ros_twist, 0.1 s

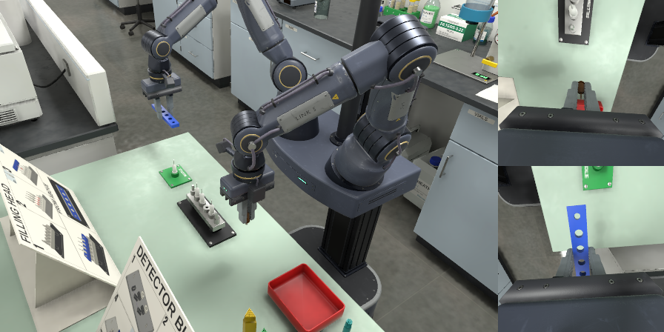R 440 -332 132, 0 0 -100, 100 4 0, 25. L 455 194 135, 0 0 -100, -100 -4 0, 11. Base. Camera 803 745 778, -43 -67 -61, -85 52 2

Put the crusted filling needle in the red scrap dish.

right_twist: {linear: {x: 0.000, y: 0.000, z: 0.000}, angular: {x: 0.00, y: 0.00, z: 0.00}}
right_gripper: {position: 0.000}
left_twist: {linear: {x: -0.041, y: 0.212, z: -0.064}, angular: {x: 0.00, y: 0.00, z: 0.00}}
left_gripper: {position: 0.000}
cmd_vel: {linear: {x: 0.000, y: 0.000}, angular: {z: 0.00}}
